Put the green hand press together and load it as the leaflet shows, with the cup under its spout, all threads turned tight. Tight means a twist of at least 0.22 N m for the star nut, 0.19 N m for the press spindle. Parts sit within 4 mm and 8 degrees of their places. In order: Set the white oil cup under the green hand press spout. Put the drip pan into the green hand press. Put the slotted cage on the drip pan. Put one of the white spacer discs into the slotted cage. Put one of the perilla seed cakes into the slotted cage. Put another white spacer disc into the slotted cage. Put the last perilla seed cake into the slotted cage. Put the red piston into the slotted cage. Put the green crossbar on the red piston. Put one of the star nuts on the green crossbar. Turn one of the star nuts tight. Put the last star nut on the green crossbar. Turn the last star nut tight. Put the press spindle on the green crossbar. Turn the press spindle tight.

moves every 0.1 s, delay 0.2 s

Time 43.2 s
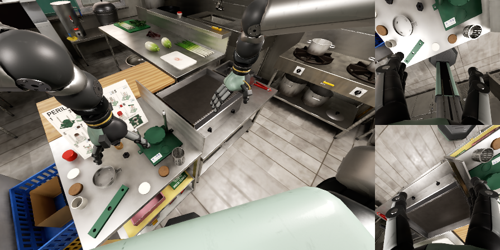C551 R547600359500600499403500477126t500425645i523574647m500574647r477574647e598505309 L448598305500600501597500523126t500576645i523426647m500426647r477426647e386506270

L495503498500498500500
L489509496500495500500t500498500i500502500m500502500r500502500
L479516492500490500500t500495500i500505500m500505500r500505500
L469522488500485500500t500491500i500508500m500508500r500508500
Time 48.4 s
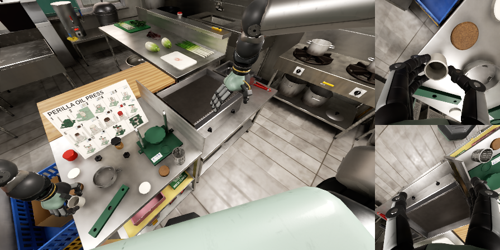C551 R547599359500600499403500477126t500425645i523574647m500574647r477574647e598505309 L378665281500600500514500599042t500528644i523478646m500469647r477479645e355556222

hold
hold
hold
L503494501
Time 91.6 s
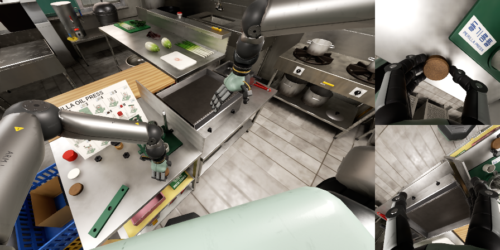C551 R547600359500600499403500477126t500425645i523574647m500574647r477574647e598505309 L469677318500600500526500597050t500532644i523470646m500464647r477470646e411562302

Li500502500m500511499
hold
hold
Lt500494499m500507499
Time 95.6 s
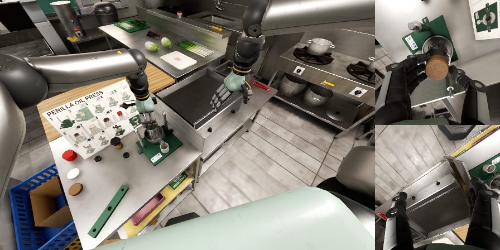C551 R547599359500600499403500477126t500425645i523574647m500574647r477574647e598505308 L453629366500600500479500598047t500532645i523470647m500467647r477471646e418537304

L499502498t500495499
L498506498
L497509498
L498509498t500496500
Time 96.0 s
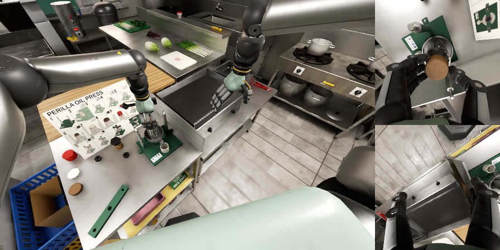C551 R547599359500600499403500477126t500425645i523574647m500574647r477574647e598505308 L452631366500600500479500598047t500532645i523471647m500467647r477471646e418537304

L499508498t500497500
L499507498t500498500m500504500
L499504498i500499500r500499500
L499501499t500499500
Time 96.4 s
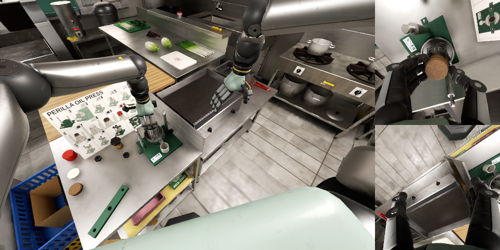C551 R547599359500600499403500477126t500425645i523574647m500574647r477574647e598505308 L452635366500600500479500598047t500532645i523471647m500467647r477471646e418540304

hold
L500499498m500503499
hold
hold
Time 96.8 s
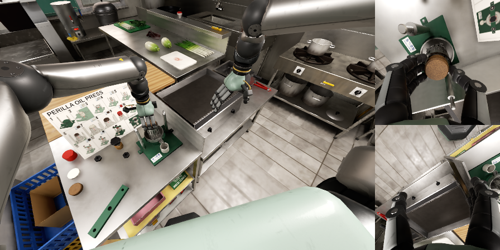C551 R547599359500600499403500477126t500425645i523574647m500574647r477574647e598505308 L452635366500600500479500598047t500532645i523470647m500467647r477471646e418540304

Lt500499500m500502500
L499499498500499500500m500501500
Lt500501500m500500501
Li500499500m500499500r500499500
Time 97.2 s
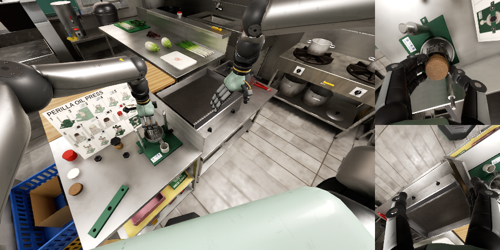C551 R547599359500600499403500477126t500425645i523574647m500574647r477574647e598505308 L452635366500600500478500598048t500532645i523470647m500467647r477471646e418540304

Lt500501500i500498500r500498500
Lt500502500m500499500
L499494498t500504500i500496500m500497500r500496500
L499489499t500507500i500493500m500494500r500493500
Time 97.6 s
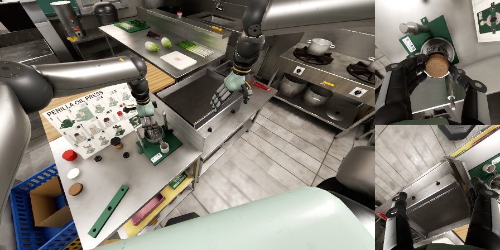C551 R547599359500600499403500477126t500425645i523574647m500574647r477574647e598505308 L452635366500600500478500597050t500533645i523469647m500466647r477469646e418540304

L499487499t500507499i500492500m500494499r500492500
L500489498m500497499
L499494498
L499498498
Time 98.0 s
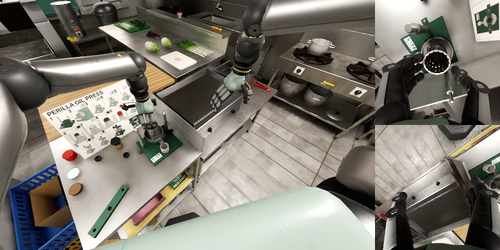C551 R547599359500600499403500477126t500425645i523574647m500574647r477574647e598505308 L452631366500600500478500598062t500540645i523462647m500460647r477462646e418538304

Lt500501500
hold
L499498498
L499493498
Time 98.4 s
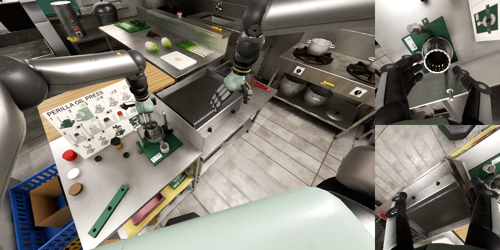C551 R547599359500600499403500477126t500425645i523574647m500574647r477574647e598505308 L452630366500600500478500597063t500541645i523461647m500460646r477461646e418537304

L497485498t500502500i500498500m500499500r500498500e503489499
L491473495500498500500t500504500i500495500m500496500r500495500e498476494
L482464490500494500500e489472489
L468466483500489500500e476472483
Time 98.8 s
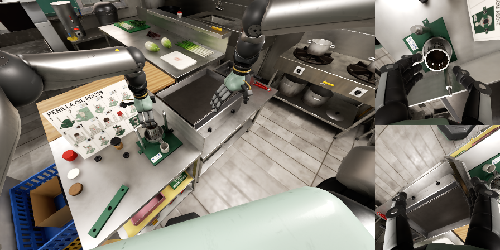C551 R547600359500600499403500477126t500425645i523574647m500574647r477574647e598505308 L450624365500600500477500597065t500542645i523460647m500460646r477460646e417532302

L456475478500486500500t500502500m500498500e466477478
L458487479500487500500
L465495482499489500500
L468500483499490500500
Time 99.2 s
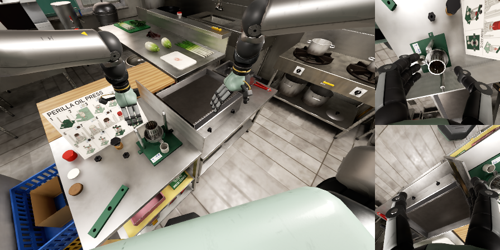C551 R547599359500600499403500477126t500425645i523574647m500574647r477574647e598505309 L434613358500600501459499591071t500545645i523456647m500457646r477457646e403522293

L465505481500488500500
L456512476500484500500
L448518473500481500500
L445524471500480500500e467515475
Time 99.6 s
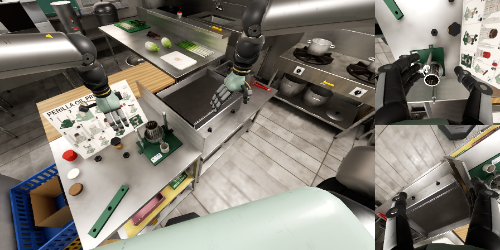C551 R547600359500600499403500477126t500425645i523574647m500574647r477574647e598505308 L418616350500600500442500582071t500545645i523456647m500456646r477456646e389524284

L447529472500480500500e471515475
L451532474500481500500e473521476
L452534475500481501500e475526477
L458533477500483501500
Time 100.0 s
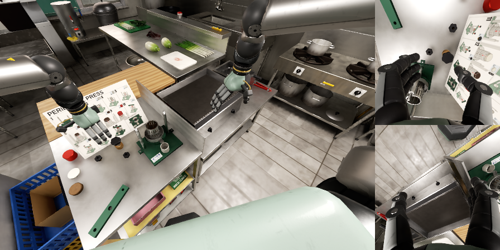C551 R547599359500600499403500477126t500425645i523574647m500574647r477574647e599505309 L395628339501600500420500561071t500545645i523456647m500456646r477456646e375531273

L465529481500485501500
L470525483500487501500
L473523484500488500500
L467529482500486500500
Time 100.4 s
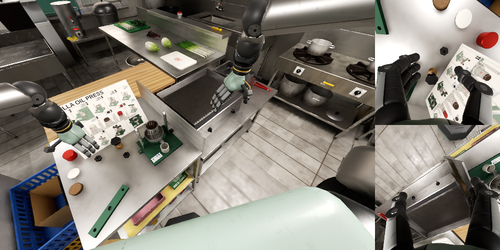C551 R547599359500600499403500477126t500425645i523574647m500574647r477574647e599505309 L379642330500600500408500540071t500545645i523456647m500456646r477456646e367540264

L460536479500484501500e490526486
L458538478501483501500
L460538478501483500500
L469530483501486500500
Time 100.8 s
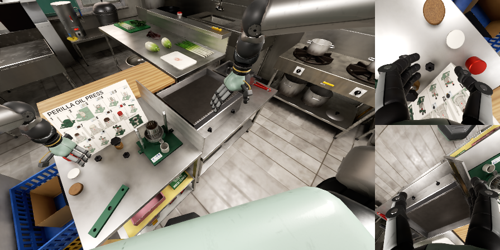C551 R547599359500600499403500477126t500425645i523574647m500574647r477574647e598505309 L362657322500600500401500517071t500545645i523456647m500456646r477456646e363550258

L479521487500491501500
L488514493500495501500
L495508497
L499503498501499500500
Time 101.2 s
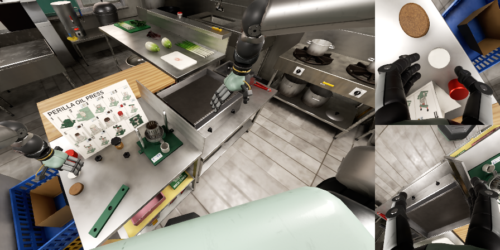C551 R547599359500600499403500477126t500425645i523574647m500574647r477574647e599505309 L351669317500600500400500501071t500545645i523456647m500456646r477456646e362556256

hold
hold
hold
hold
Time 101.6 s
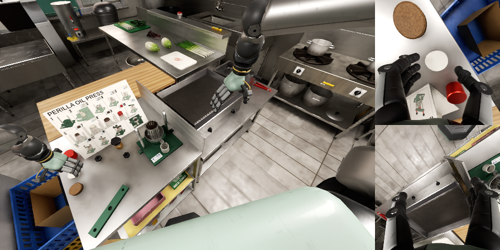C551 R547599359500600499403500477126t500425645i523574647m500574647r477574647e598505309 L350670317500600500400500501071t500545645i523456647m500456646r477456646e362557255

hold
L502498500
L503498500
hold
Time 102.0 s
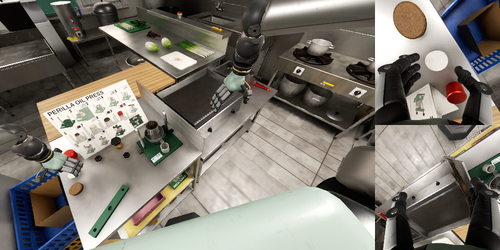C551 R547599359500600499403500477126t500425645i523574647m500574647r477574647e598505309 L350670317500600500400500501071t500545645i523456647m500456646r477456646e362557255

hold
hold
L502507498t500498500i500501500m500501500r500501500
L503515496t500495500i500503500m500503500r500503500
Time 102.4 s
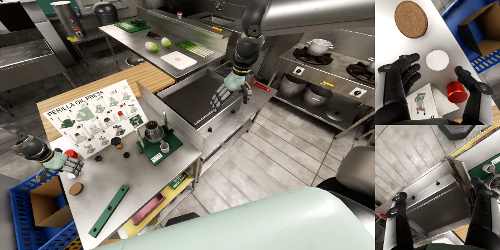C551 R547599359500600499403500477126t500425645i523574647m500574647r477574647e598505309 L351669317500600500400500501071t500545645i523456647m500456646r477456646e362557255

L502517496t500497500
L501513498t500494500i500506500m500506500r500506500
L501507499t500492500i500508500m500509500r500509500
Lt500489500i500511500m500511500r500511500
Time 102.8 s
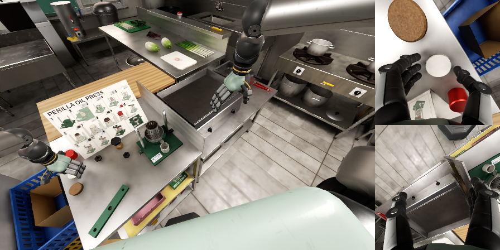C551 R547599359500600499403500477126t500425645i523574647m500574647r477574647e598505309 L351676316500600500400500501065t500542645i523459647m500459646r477459646e363560257

Lt500488500i500512500m500512500r500512500
Lt500498500i500501500m500501500r500500501
Lt500496499i500499500m500503500r500499500
L500500498499500501500t500492498i500499499m500505499r500499499
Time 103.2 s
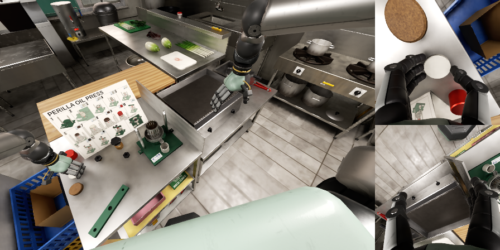C551 R547600359500600499403500477126t500425645i523574647m500574647r477574647e598505309 L351676317500600501400500501053t500535645i523470647m500464647r477470646e363561257

Lt500491498i500502499m500506499r500502499
L501497498t500489498i500505499m500510499r500504499
L501494498r500504500
L501488500m500512498
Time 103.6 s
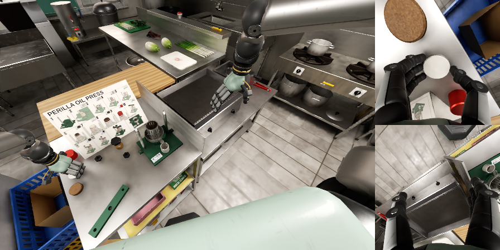C551 R547600359500600499403500477126t500425645i523574647m500574647r477574647e598505309 L351676316500600500400500501052t500533644i523469646m500463647r477470646e363560257

L501484500t500490498i500504500m500513498
L501484499
L501487499
L501492500
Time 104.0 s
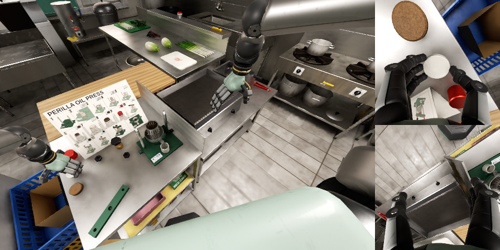C551 R547599359500600499403500477126t500425645i523574647m500574647r477574647e598505309 L351671316500600500400500501052t500533644i523470646m500464647r477472646e362558255

hold
hold
hold
L503493500
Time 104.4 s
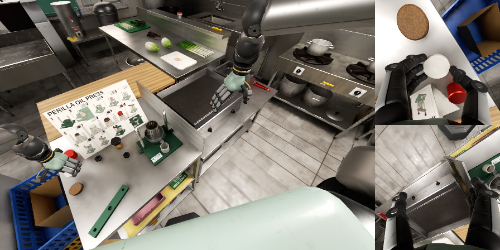C551 R547599359500600499403500477126t500425645i523574647m500574647r477574647e598505309 L351669316500600500400500501052t500533644i523470646m500464647r477472646e362557255

L507486502500501500500
L517476507500504500500e501487505
L528468513500507500500e503484508
L538461518500510500500e504482511
